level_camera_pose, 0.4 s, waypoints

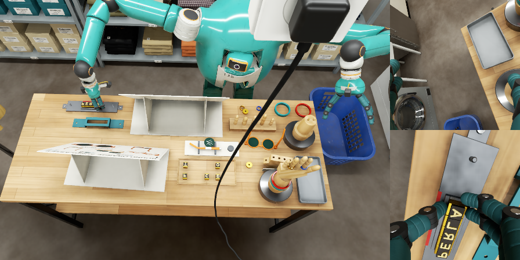R -426 1154 714, 0 100 -4, 31 -4 -95, 19, tips 0 -18 146, 12 15 145, -12 20 148. L 559 896 503, 16 76 -63, -82 46 35, 126, tips 0 75 145, 12 -74 147, -12 -74 147. Base. Camera 2066, 1 89 45, 100 -1 0
R393788428500600496531496405019t500500500i500500500m500500500 L640724376516576437418546535126t500500500i500500500m500500500 B500500500

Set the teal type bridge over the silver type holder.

R393783426501600496528496404052t500482500i500520501m500516499
